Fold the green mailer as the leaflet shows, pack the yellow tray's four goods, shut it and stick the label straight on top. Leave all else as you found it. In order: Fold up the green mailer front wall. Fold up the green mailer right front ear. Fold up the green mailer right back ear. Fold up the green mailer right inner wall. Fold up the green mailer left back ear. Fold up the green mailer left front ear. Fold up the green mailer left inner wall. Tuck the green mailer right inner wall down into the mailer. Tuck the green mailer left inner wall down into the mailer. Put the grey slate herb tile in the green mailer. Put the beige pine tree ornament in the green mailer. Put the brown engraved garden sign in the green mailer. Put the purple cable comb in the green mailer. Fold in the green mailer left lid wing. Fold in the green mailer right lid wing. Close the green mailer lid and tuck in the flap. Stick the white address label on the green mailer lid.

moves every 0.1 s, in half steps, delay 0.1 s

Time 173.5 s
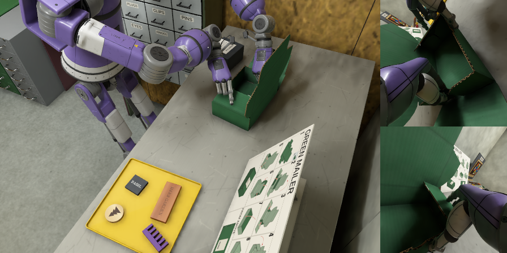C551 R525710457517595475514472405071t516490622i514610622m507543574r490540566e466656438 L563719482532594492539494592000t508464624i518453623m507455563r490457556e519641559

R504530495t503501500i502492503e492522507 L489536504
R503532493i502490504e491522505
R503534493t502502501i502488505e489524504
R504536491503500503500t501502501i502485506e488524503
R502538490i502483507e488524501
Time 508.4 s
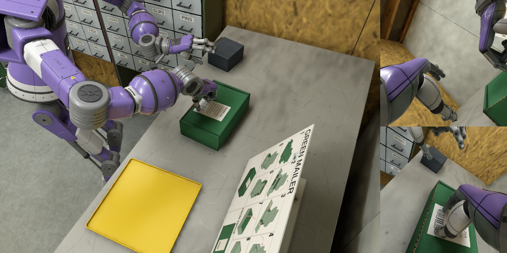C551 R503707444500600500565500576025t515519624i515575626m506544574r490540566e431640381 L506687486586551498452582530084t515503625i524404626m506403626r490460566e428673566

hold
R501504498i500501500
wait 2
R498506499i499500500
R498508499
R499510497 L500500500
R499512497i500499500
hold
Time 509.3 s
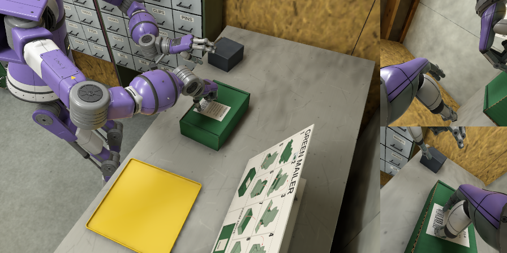C551 R503707444500600500565499576025t515519624i515576625m506544574r490540566e431640381 L506687486586551498452582530084t515503625i524404626m506403626r490460566e428673566

hold
Ri500498500
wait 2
R499502497
R497494497
R499484497i500497500e499486497
R505478498i500499500e503484499
R529486485
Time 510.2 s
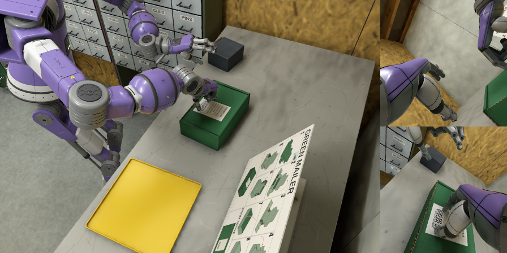C551 R503705444500600500565500576024t515519624i515574625m506544574r490540566e431639381 L506687486586551498452582530084t515503625i524404626m506403626r490460566e428673566

R547498473i500501500
R538508480
R516518490
R501522498
R500518500
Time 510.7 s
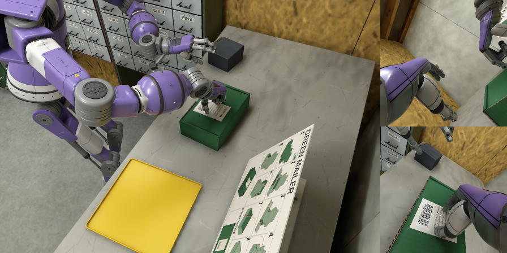C551 R510706440500600500565500576025t515519624i515575625m506544574r490540566e434640384 L506687486586551498452582530084t515503625i524404626m506403626r490460566e428673566

R500512500
R498512499
hold
hold
R498496499
R502480495
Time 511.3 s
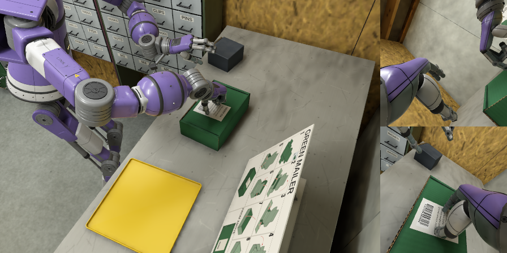C551 R510707440500600500565500576025t515519624i515574625m506544574r490540566e434640384 L506687486586551498452582530084t515503625i524404626m506403626r490460566e428673566

R527478484
R546490472
R536508479
R515516491
R503520499
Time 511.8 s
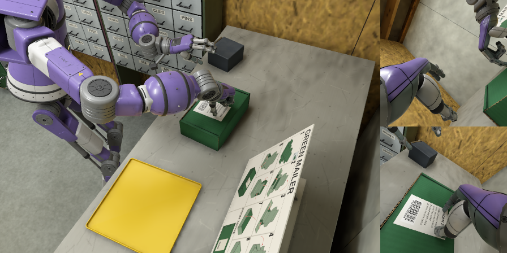C551 R517705435500600500565500576025t515519624i515574625m506544574r490540566e437640387 L506687486586551498452582530084t515503625i524404626m506403626r490460566e428673566

R500518500
R500512500
R498512499
hold
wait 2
R498498499
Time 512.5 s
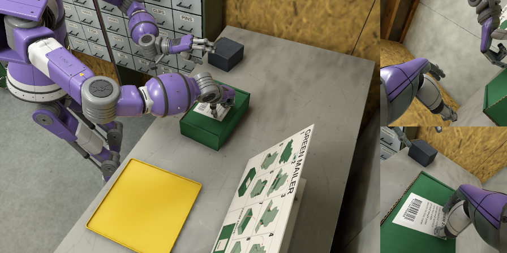C551 R517707436500600500565500576025t515519624i515573625m506544574r490540566e437642388 L506687486586551498452582530084t515503625i524404626m506403626r490460566e428673566

R498484499t500501500i500502501e500484496
R500470500
R498458499i500499500
R486448498
R474436495t500498500i500501499
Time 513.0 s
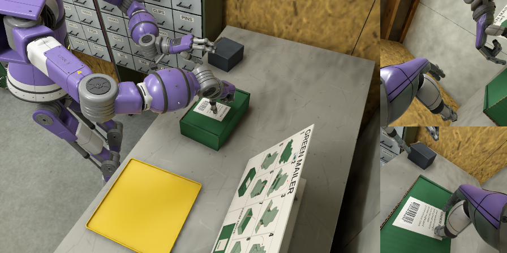C551 R516700436500600500565500576025t515520624i515575626m506544574r490540566e437639386 L506687486586551498452582530084t515503625i524404626m506403626r490460566e428673566

R455448473500510500500t500492500i500507500
R439470450500522500500t500487500i500513500
R429482435502526501500t500483500i500516500
R424484430502526501500t500482500i500517500
R424486430499524502500i500512500
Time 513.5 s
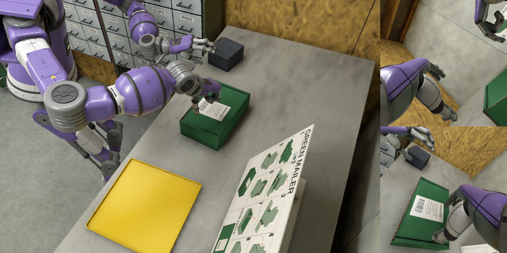C551 R502690425501600500576499565048t515504625i515590626m506544574r490540566e423632373 L506687486586551498452582530084t515503625i524404626m506403626r490460566e428673566

R425488428499526502500
R425488428501526503500
R429488435502524501500
R454492457
R482498485499504502500
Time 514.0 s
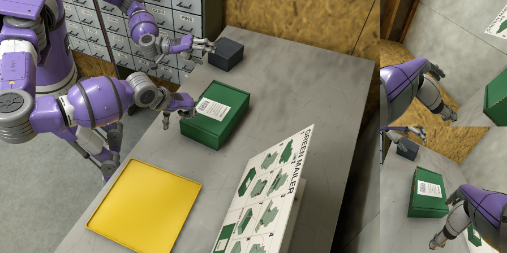C551 R483686407501600500589499546062t515494625i515599626m506544574r490540566e398626362 L506687486586551498452582530084t515503625i524404626m506403626r490460566e428673566

R502502501499500502500
hold
hold
hold
hold
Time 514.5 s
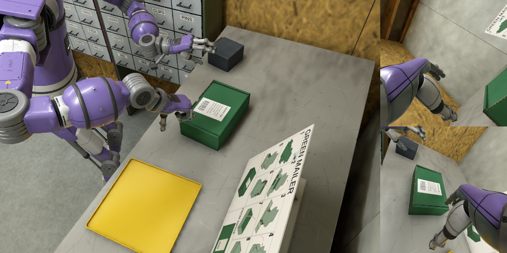C551 R482686406500600500589500546062t515494625i515599626m506544574r490540566e395625362 L506687486586551498452582530084t515503625i524404626m506403626r490460566e428673566

hold
hold
hold
hold
hold
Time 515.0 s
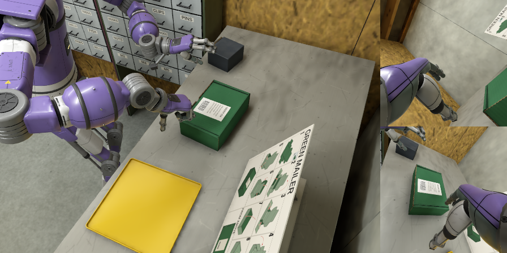C551 R482686406500600500589500546062t515494625i515599626m506544574r490540566e396626362 L506687486586551498452582530084t515503625i524404626m506403626r490460566e428673566

hold
hold
hold
hold
hold
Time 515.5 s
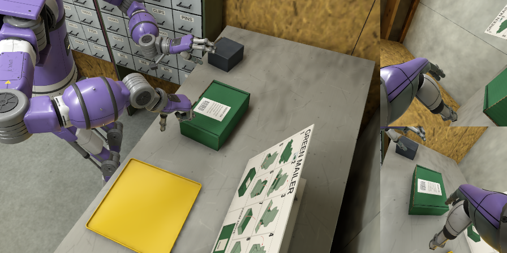C551 R482686406500600500589500546062t515494625i515599626m506544574r490540566e396626362 L506687486586551498452582530084t515503625i524404626m506403626r490460566e428673566

done
